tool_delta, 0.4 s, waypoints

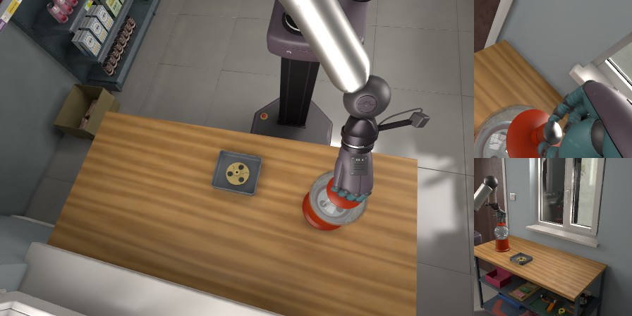R 187 620 144, 0 100 0, -4 0 -100, 12, tips 15 28 124, 16 67 125, 6 43 73, -10 40 65, -21 39 58. Base. Camera 939, -13 93 35, 99 14 0

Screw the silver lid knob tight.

R500500500501500589488t502514496i502487496m500500496r500500496l500500496 B500500500
